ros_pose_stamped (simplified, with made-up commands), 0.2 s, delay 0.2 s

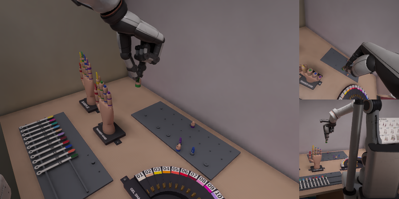R 566 312 290, 1 0 -100, 95 30 1, 0, tips 21 59 176, 23 76 178, 9 64 89, -14 61 79, -31 59 72. Base. Camera 372 -213 548, 34 77 -54, 92 -40 2
pose: {position: {x: 0.5658, y: 0.3124, z: 0.2898}, orientation: {x: 0.591, y: 0.807, z: 0.003, w: 0.003}}
gripper: {position: 0.0000}
thumb: {thumb_x: 0.0210, thumb_y: 0.0588, thumb_z: 0.1760}
index: {index_x: 0.0232, index_y: 0.0760, index_z: 0.1781}
middle: {middle_x: 0.0093, middle_y: 0.0637, middle_z: 0.0887}
ring: {ring_x: -0.0143, ring_y: 0.0610, ring_z: 0.0794}
little: {little_x: -0.0312, little_y: 0.0595, little_z: 0.0725}
base: {forward: 0.0000, left: 0.0000, turn_left: 0.000}

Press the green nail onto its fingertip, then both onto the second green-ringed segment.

pose: {position: {x: 0.4997, y: 0.3711, z: 0.3159}, orientation: {x: 0.651, y: 0.756, z: 0.046, w: 0.039}}
thumb: {thumb_x: 0.0224, thumb_y: 0.0723, thumb_z: 0.1713}
index: {index_x: 0.0252, index_y: 0.0608, index_z: 0.1721}
middle: {middle_x: 0.0093, middle_y: 0.0637, middle_z: 0.0884}
ring: {ring_x: -0.0148, ring_y: 0.0608, ring_z: 0.0797}
little: {little_x: -0.0307, little_y: 0.0594, little_z: 0.0726}
